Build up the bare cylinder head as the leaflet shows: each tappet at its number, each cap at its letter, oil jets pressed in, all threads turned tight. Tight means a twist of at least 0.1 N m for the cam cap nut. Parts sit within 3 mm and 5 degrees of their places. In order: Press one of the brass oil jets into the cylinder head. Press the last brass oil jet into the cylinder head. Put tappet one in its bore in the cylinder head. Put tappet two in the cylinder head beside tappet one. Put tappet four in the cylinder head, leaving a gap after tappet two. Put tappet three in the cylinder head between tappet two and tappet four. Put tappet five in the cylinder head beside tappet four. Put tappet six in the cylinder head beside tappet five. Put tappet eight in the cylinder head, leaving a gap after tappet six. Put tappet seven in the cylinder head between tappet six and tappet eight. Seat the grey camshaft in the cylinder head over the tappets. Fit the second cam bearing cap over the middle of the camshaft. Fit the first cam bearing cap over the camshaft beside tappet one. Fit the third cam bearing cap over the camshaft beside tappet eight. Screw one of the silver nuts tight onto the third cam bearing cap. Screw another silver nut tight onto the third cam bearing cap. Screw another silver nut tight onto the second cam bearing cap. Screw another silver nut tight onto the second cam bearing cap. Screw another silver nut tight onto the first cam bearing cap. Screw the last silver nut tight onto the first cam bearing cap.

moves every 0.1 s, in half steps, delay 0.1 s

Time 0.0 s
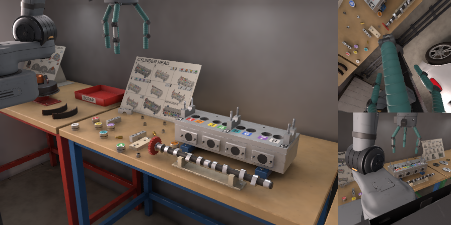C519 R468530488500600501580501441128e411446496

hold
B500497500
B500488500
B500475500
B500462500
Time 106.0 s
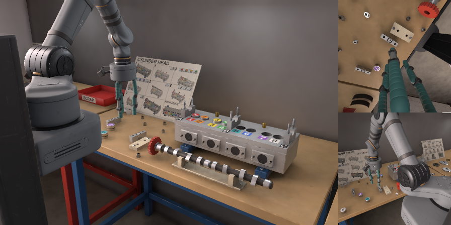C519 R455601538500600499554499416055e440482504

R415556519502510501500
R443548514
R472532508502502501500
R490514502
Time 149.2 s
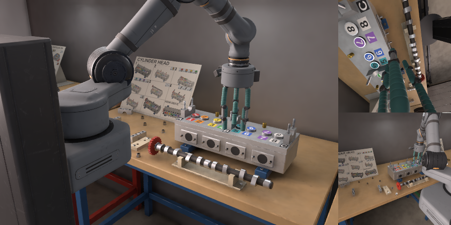C519 R555591484500600501470501405052e510483464

R441520492499574502500
R447534491499576502500
R448540493499576502500
R448542493499574502500
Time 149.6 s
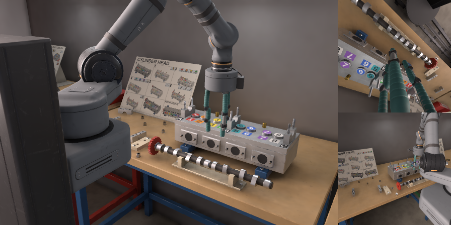C519 R542595481500600501423500436052e502481464

R448544493500574500500
R450544491498574499500
R457542492498564499500
R467542496500548500500
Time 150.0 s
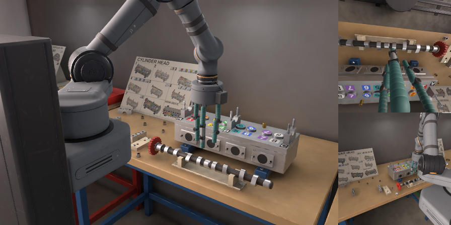C519 R531604479500600500401500487052e498484466

R480530499500528500500
R493514499500512500500
hold
hold
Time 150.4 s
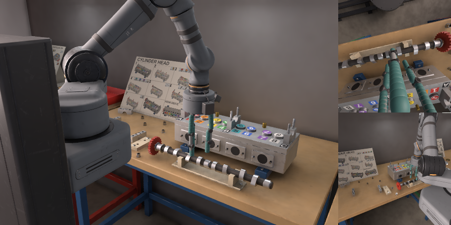C519 R526611479500600500401500511052e497487467

hold
R501520498
R500540497
R500544497499500502500
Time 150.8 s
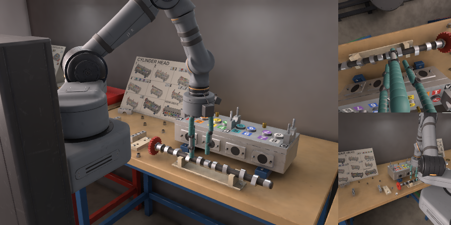C519 R526614478500600500401500511052e498488467

R501538498499498502468
R500524500
R500510500
R500504500
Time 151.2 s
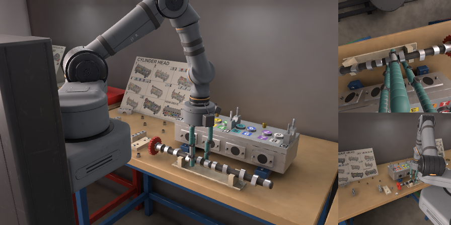C519 R526621478499600499401499510042e503494469

R498504499
hold
hold
hold
